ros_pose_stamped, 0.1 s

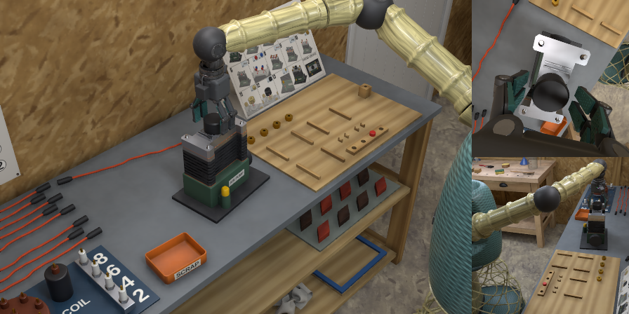R 808 41 244, 0 -1 -100, -99 17 0, 84. Camera 92 1217 1197, 38 -69 -62, -88 -48 -1
pose: {position: {x: 0.8082, y: 0.0412, z: 0.2441}, orientation: {x: 0.644, y: -0.765, z: 0.002, w: 0.002}}
gripper: {position: 0.0836}

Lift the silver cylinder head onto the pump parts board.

pose: {position: {x: 0.8076, y: 0.0412, z: 0.2223}, orientation: {x: 0.644, y: -0.765, z: 0.002, w: 0.002}}
gripper: {position: 0.0841}
